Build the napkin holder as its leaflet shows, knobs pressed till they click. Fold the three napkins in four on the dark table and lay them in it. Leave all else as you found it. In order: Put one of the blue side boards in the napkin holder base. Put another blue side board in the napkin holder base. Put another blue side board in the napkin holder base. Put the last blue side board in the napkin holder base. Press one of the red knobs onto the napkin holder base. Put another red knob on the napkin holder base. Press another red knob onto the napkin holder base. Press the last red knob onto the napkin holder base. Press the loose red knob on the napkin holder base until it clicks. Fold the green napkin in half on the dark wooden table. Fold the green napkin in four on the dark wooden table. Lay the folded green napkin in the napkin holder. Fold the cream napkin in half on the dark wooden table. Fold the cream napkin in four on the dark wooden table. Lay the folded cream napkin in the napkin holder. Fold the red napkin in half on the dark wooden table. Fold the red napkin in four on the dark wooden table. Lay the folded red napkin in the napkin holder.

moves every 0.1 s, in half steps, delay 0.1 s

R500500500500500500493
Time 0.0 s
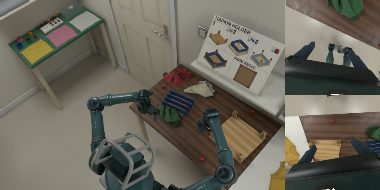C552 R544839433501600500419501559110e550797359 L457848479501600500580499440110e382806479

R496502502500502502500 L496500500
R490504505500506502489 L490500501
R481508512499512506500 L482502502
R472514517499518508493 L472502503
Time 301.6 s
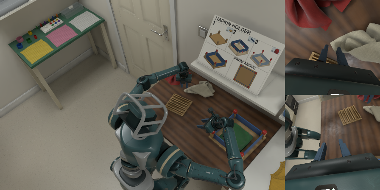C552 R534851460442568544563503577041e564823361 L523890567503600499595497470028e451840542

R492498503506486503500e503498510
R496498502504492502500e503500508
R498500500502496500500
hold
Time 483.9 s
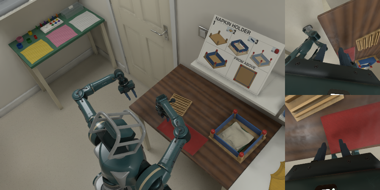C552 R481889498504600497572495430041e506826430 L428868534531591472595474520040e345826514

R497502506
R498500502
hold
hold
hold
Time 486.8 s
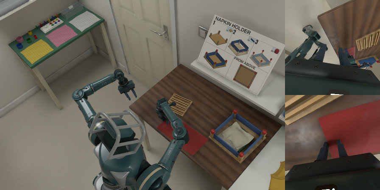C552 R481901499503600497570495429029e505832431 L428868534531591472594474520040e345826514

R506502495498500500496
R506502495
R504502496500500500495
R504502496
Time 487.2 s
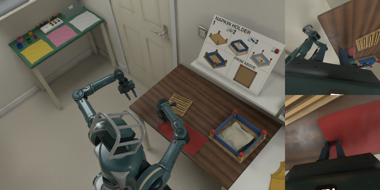C552 R482901498503600496570495429021e505832431 L428867534531591472594474520040e345826514

R504502498500500500496
R504502498
R502502498500500500497
R502502498
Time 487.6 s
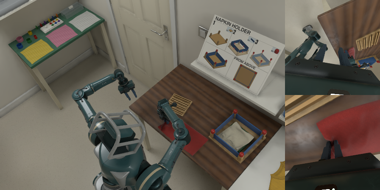C552 R482901497503600496570495429012e507832430 L428867534531591472594474520040e345826514

R504502498500500500497
R504502496
hold
R504502498
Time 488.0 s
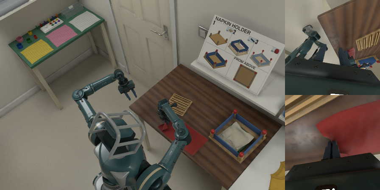C552 R483901497504600497570495429003e507832429 L428867534531591472594474520040e345826514

R504502498
hold
hold
hold
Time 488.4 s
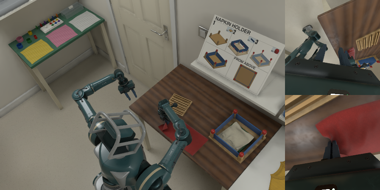C552 R483901497504600497570495429003e508831429 L428867534531591472594474520040e345826514

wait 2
R502498498
R502494496
R504486496
R504478496
R507472491502502502500
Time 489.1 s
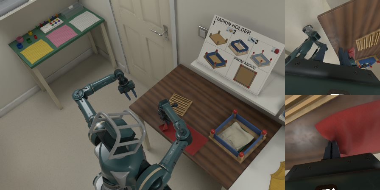C552 R484899496504600496570495429003e509831428 L428868534531591472594474520040e345826514

R509468489
R513464489502500504500
R513462487502500504500
R515462484502500504500
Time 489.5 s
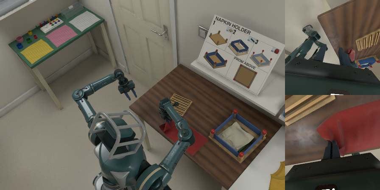C552 R486892494502600498570497429003e513827425 L428867534531591472594474520040e345826514

R516462482502500502500
R518464480504500504500
R520466480504500504500
R522468478504500504500
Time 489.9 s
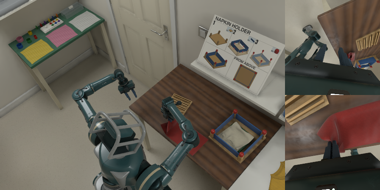C552 R489884490500600501570500428003e518822420 L428868534531591472594474520040e345826514

R522472478503500506500
R522474480503500506500
R518478482502500504500
R513484487502500502500
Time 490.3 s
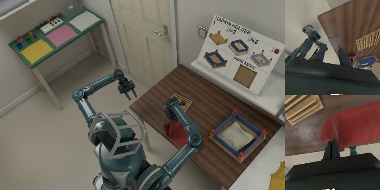C552 R494879486497600503570504428003e524820413 L428867534531591472594474520040e345826514

R509490493
R504496498
hold
hold
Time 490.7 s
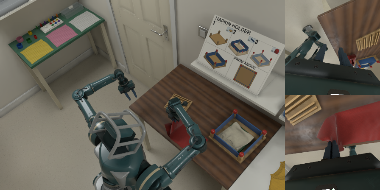C552 R496876484495600505570506429003e526819410 L428867534531591472594474520040e345826514

hold
R498502502
R494506505
R491510509502500502500
R487512513
R484514518502500504500
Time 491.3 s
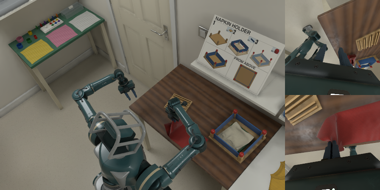C552 R495877484495600505570507429003e525819411 L428868534531591472594474520040e345826514

R480518520504500504500
R482518520504500504500
R482518520
R482520518502500502500
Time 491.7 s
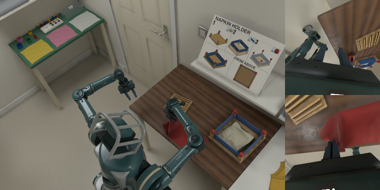C552 R491880488493599507569510429003e523822414 L428867534531591472594474520040e345826514

R484520518504500502500
R485520516
R487522513502500502500
R487522513
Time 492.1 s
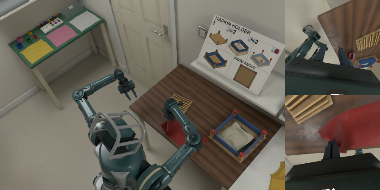C552 R488884492492599509569512429003e521825417 L428867534531591472594474520040e345826514

R489520513
R489520511
R489522511
R491522509
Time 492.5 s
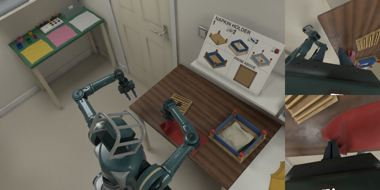C552 R485889495491599510569513429003e519827420 L428867534531591472594474520040e345826514

R493520507
R494516505498500498500
R496514502
R498514500498500496500
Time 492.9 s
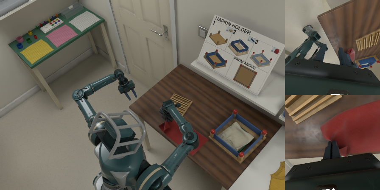C552 R484893496491599509569513429003e517830422 L428867534531591472594474520040e345826514

R500514500498500496500
R500514500496500496500
R502514500
R502510500498500498500
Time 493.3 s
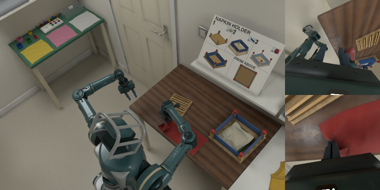C552 R483896497493600507570510429003e515831424 L428867534531591472594474520040e345826514

R500506500498500498500
R498504500
hold
R500502500
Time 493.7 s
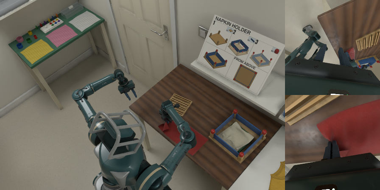C552 R483898497495600505570507429003e514831424 L428868534531591472594474520040e345826514

hold
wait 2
R500500500500500500506
hold
R498500502500500500506
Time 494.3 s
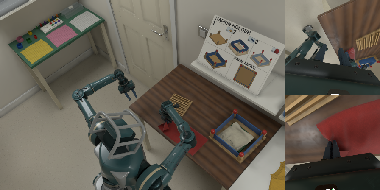C552 R483898497495600505570507429008e514832424 L428868534531591472594474520040e345826514

R496500504
R496500504500500500507
R496500504
R497500506500500498506
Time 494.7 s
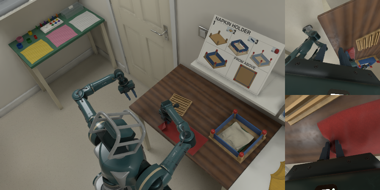C552 R483898497495600505570507429018e513832425 L428868534531591472594474520040e345826514

R495500507
R495500507500500500507
R494500505
R494498505
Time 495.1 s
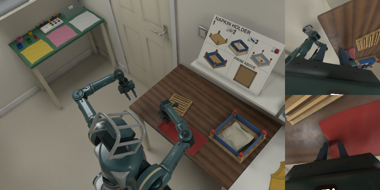C552 R482898499495600505570507429034e512832426 L428868534531591472594474520040e345826514

R495496507
R495492507
R495488507
R495484509
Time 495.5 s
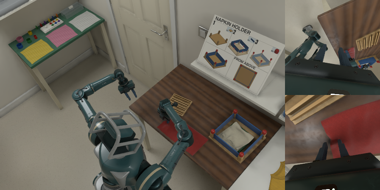C552 R481897500495600505570507429034e510832427 L428868534531591472594474520040e345826514

R493482509
R493480507
R495482507
R495486507
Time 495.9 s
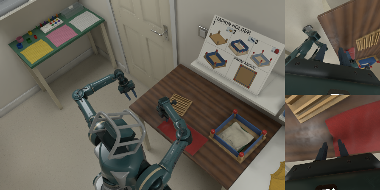C552 R479894501495600505570507429034e509830428 L428868534531591472594474520040e345826514

R496490504
R498494502
hold
hold
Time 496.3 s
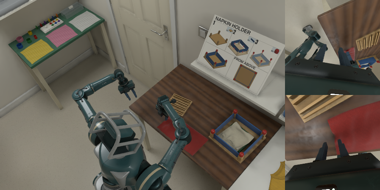C552 R478891502495600505570507429034e508829429 L428868534531591472594474520040e345826514

hold
R504500504500498498503 L504502496502502500500
R511500507500498496506 L509504491506506499500
R519500512499500492500 L517510484510514499500
R528500517501500490500 L524514476514518499500
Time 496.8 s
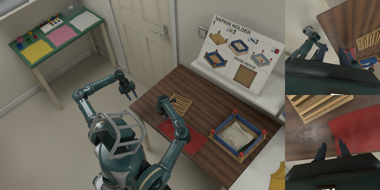C552 R479891503497600505570506429040e507829430 L429868533530592473595474518040e345826514

R532502521501500488500 L529516469518522498500e513484505
R534506521499500488500 L535516466522526498500e513482507
R530510517499500488500 L537518466522528498500
R523516514499500490500 L535520464522528498500
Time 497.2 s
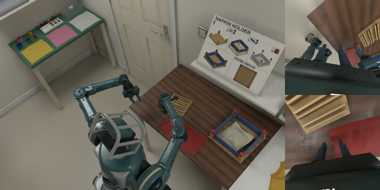C552 R487892508506600504570499429040e503829432 L436872526527595482596472496040e348823516

R517518510497500494500 L537518464522528496500
R513516507 L537518464522528496500
R506514503498500498500 L537520464522528498500
R504510502 L539518464522526498500
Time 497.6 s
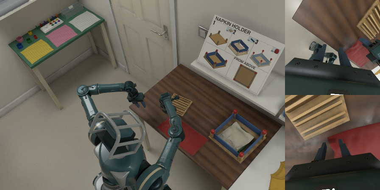C552 R490895510509600503570496429040e499831434 L443876519526596491593472474040e353821518

L539518464522526498500
L537518464522528498500
L537516464522528498500e547478511
L537518464522526498500
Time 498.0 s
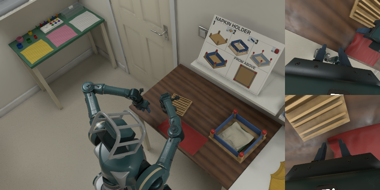C552 R490896510510599502570495429040e498832435 L452880511527596503584478450040e362818522

L537518464522526498500
L537518466520526498500
L535518468518520498500
L531520469514516499500
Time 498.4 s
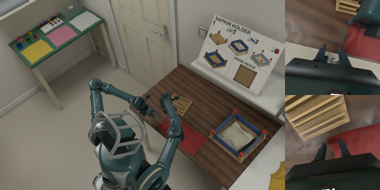C552 R490896510510599502570495429040e498832435 L459884504529595512573486434040e375814524

L527522471508510499500
L525522473504504500500
L524522476504500502500
L524522476e556496496
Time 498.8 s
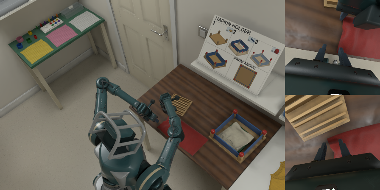C552 R490896510510599502570495429040e498832435 L466889497531594517568491427040e387814525

L524524476502498502500
L522524478
L518520482502500502500
L515514484
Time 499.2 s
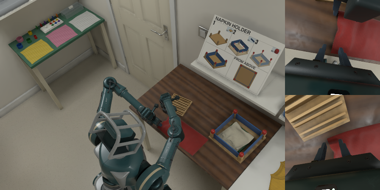C552 R490896510510599502570495429040e498832435 L470893492529594519569494428040e399814524

L511510487
L505506493
hold
hold
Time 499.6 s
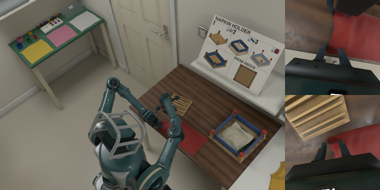C552 R490896510510599502570495429040e498832435 L473896490529594520569494428040e404815523

R502502500 L500502500
R502504502 L500504500500500502500
R502508502500502500500 L500508498
R500512502 L500510498
R500514502 L498512496
